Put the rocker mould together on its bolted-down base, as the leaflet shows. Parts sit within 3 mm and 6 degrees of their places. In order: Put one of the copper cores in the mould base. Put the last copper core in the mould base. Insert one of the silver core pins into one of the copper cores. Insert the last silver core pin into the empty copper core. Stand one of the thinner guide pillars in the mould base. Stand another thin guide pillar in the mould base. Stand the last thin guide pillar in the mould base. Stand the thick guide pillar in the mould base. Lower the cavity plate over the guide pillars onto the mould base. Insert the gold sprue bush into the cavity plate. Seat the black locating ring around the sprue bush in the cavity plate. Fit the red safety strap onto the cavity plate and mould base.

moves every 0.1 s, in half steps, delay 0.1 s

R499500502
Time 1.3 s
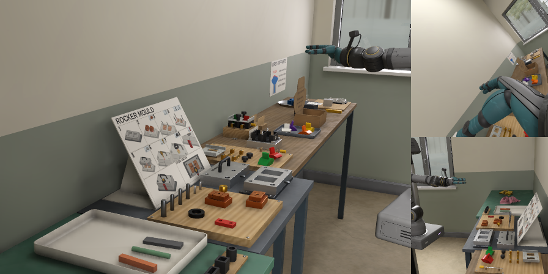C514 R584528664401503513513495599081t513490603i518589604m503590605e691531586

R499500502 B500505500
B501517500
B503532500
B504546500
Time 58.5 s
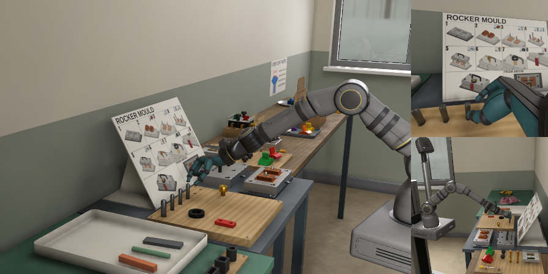C514 R491623607447575459439500579014t513521605i512558606m506537562e599552583

R485518490
R488516490
R492512494
hold
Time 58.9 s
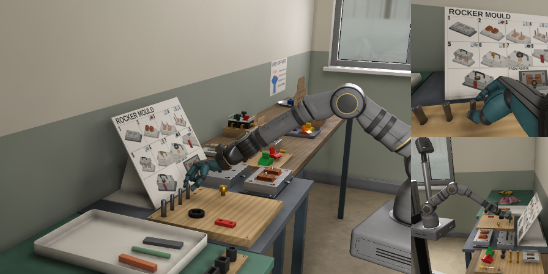C514 R489627605447575459439500579014t513521605i512558606m506537562e597555584

hold
hold
Rt500504500i500494500
Rt500506500i501492500
Ri501492500
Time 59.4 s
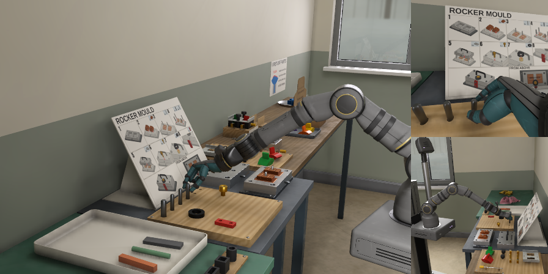C514 R488627605447575459439500579013t513521605i512557606m506537562e596556584

Rt500505500i501492499
Rt500505500i501492499
Rt500505500
Rt500504498
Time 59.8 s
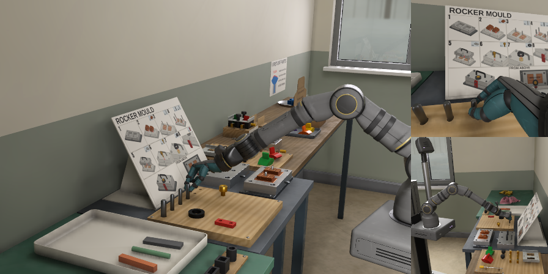C514 R488627605447574459439500579003t513527605i513548606m506537562e596556584

Rt500508497i501492497m500500498
R500498500t501512496i502488495m500500497
R500482500i502489495
R502464501t502513496i502488495m500500497
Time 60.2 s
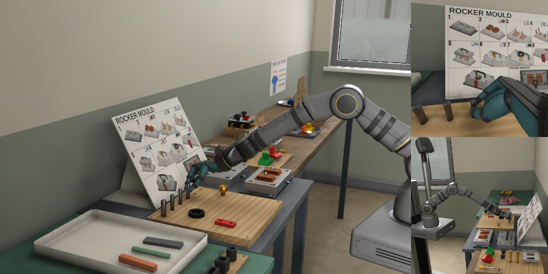C514 R488627605447574459439500579002t512527605i513547606m506537561e596556584

R505442504500502503500m500500497
R512432510i502488496
R533430533499508504500
R556436555499512504500m500500497
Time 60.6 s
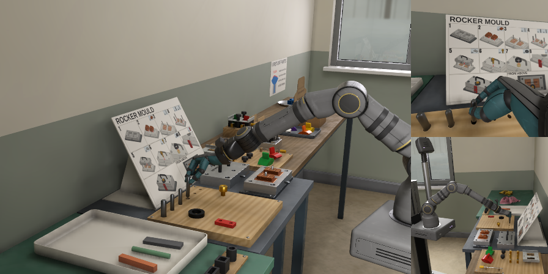C514 R489620605446574460439500580002t513528604i513547606m506537557e597553579

R579450577497518503500
R591466588497520500500
R597480593498522499500m500500498
R599490594497524497500e554466520
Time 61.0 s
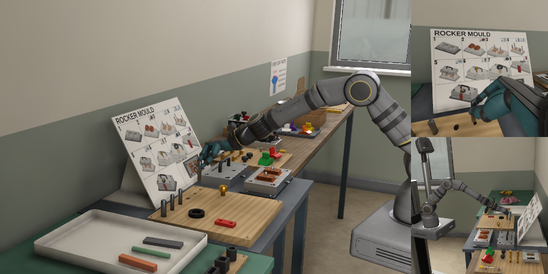C514 R499611615442573464446499584002t513528604i513547606m506537555e606544582

R602496597497524497500e550472516
R602500597497526497500
R602500597498526499500
R600502595500526500500
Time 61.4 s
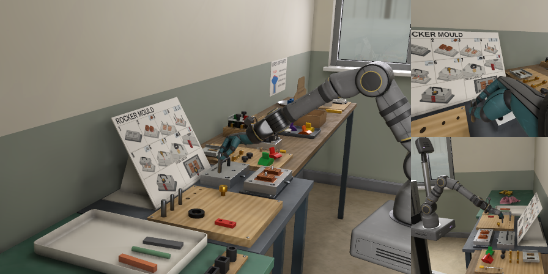C514 R515610631438573471458501591002t513528604i513547606m506537553e614539585

R600500595500526500500
R600500595500526500500
R600500595501528498500
R599500594503528500500
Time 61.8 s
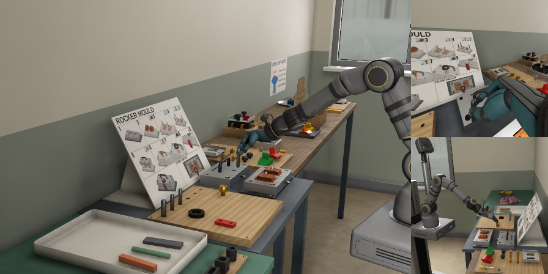C514 R531610647434573480472501596002t513528604i513547606m506537553e620537587

R597502593503528500500
R596504591503528500500
R583512581503524497500
R566522564501518496500
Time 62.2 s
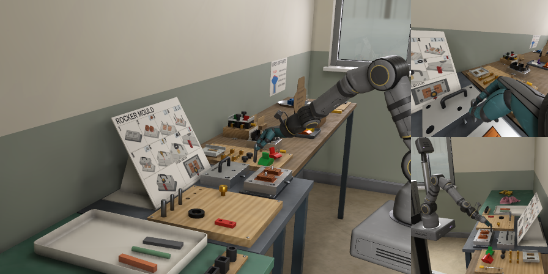C514 R547610663432573491488500599002t513528604i513547606m506537553e623536588

R540530542501512496500
R522534524
R506524508
R503514503
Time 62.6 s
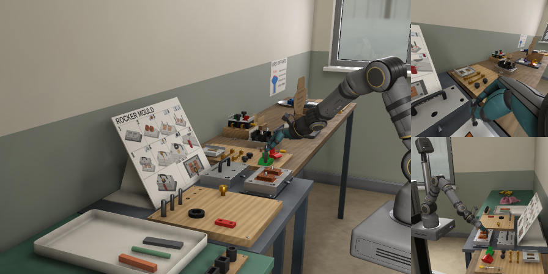C514 R555615671433574497496500600002t513528604i513547606m506537553e622537590

hold
hold
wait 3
R498500499
hold
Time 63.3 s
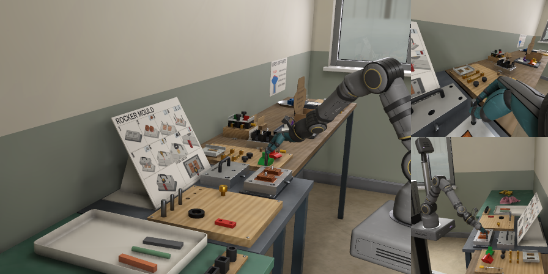C514 R556616671433574498496500600002t513528604i513547606m506537553e621538590

hold
hold
R500504503
R502506504
R502510504
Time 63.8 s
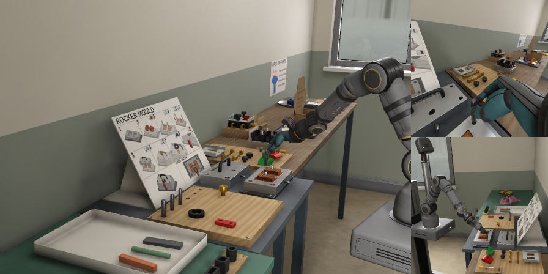C514 R556617671433574498496500600002t513528604i513547606m506537553e620538590

R502512501499500502500
R500514500
R500516500
R500518500
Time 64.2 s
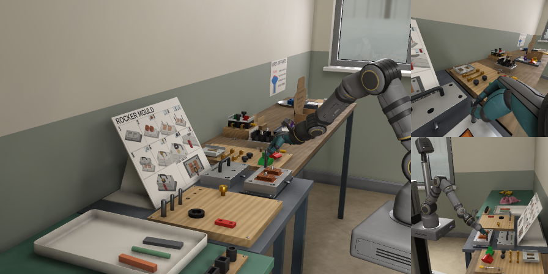C514 R556619672433574498496500600002t513528604i513547606m506537553e619539591

R500520500
R502522501
R502522501
R500518500
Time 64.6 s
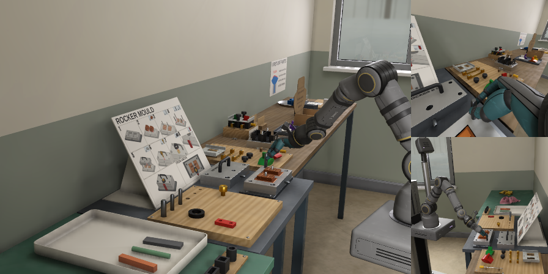C514 R556622672433574497496500600002t513528604i513547606m506537553e617540591

R500514500
hold
hold
hold
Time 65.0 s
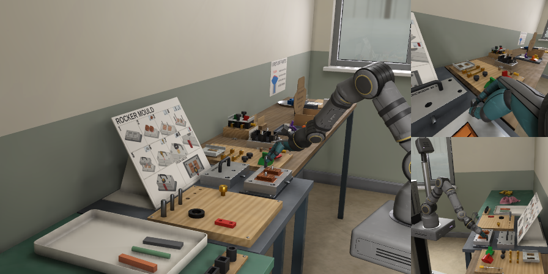C514 R556624672433574497496500600002t513528604i513547606m506537553e615542592

hold
Rt501506498i501494498
Rt499500500i500499500
Rt500499500i500501500
Rt500498500i500502500
Rt500498500i500502500
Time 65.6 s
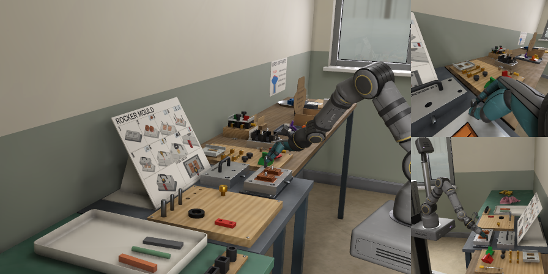C514 R556624672433574497496500600004t512526605i513548606m506537553e615542592

Rt500497500i499503500
Rt500493500i499510499m500500503
Rt500495500i499508499
Rt500498500m500498505
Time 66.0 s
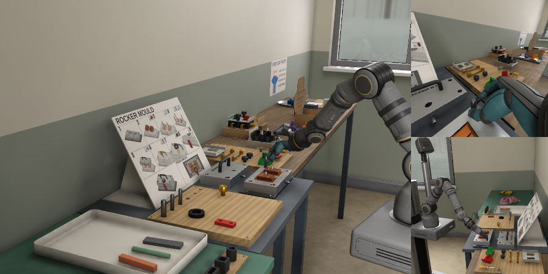C514 R556625671433574497496500600009t512523605i513552606m506537554e615542592

Ri500502500m500500505
hold
Rm499501504
R507492501m499500502
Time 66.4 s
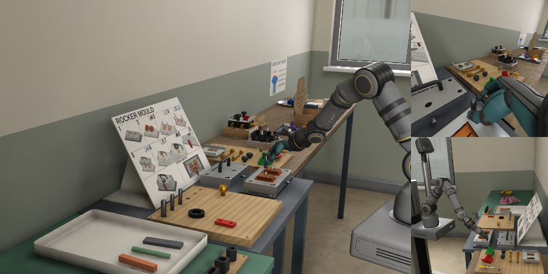C514 R556624671433574497496500600014t512521605i512558605m506536559e615542592

R520478501m500500502
R528462495500500503500m500500501
R527450484498500506500
R505452463496496507500
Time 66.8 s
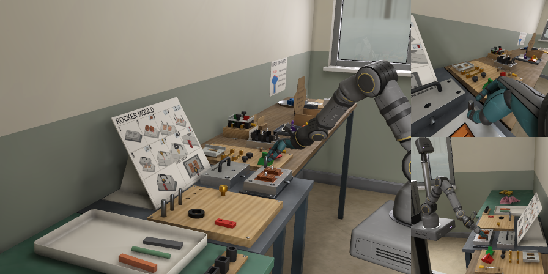C514 R558622671433574498496500600014t512521605i513558605m505536562e618540591

R473462443495488506500
R438478424493480505500
R415490412493474502500
R401496406494470498500
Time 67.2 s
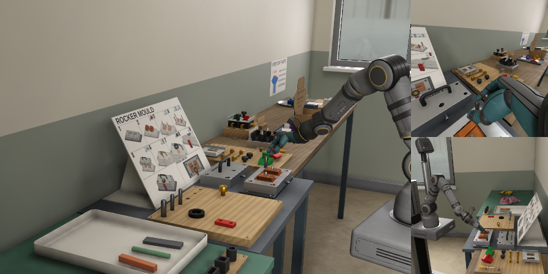C514 R556615663430571493491502600014t512521605i513558605m505536562e623536587

R397498405495470496500
R395500404497468495500
R397500402498468496500
R397498402500468497500
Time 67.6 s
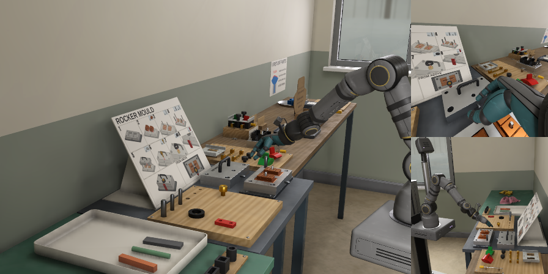C514 R539615647434572479475505597014t512521605i513558605m505536562e621536585

R397498402501470498500
R397498402501470498500
R397498402503472500500
R397498402504472501500
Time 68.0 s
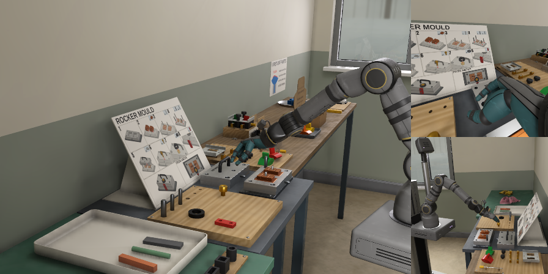C514 R523615631440573468459505591014t512521605i513558605m505536562e616538584

R397498402504474501500
R397500402505474504500
R397502402505476504500
R401512406505476504500
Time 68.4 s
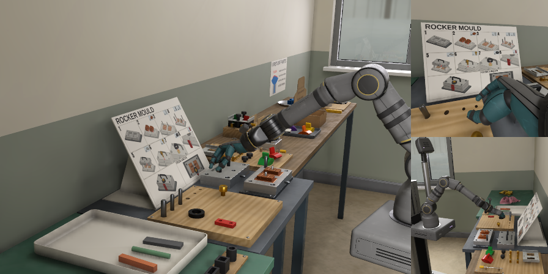C514 R506615615445574461445503584014t512521605i513558605m505536562e609542582

R409524415503478503500
R426532432503482503500
R446536452
R468528473502496501500
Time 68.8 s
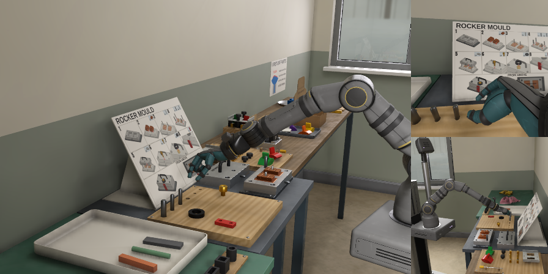C514 R491618600449574456435501576014t512521605i513558605m505536562e599550578

R483516486
hold
hold
hold
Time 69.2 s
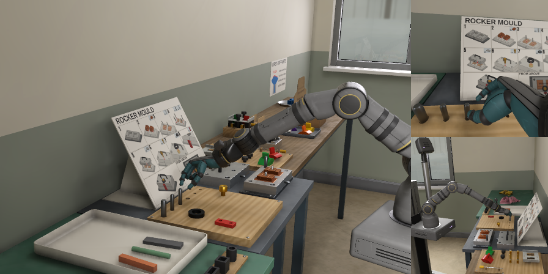C514 R487622596450574456434500575014t512521605i513558605m505536562e596554578

hold
hold
R502498504
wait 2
R503498503
hold
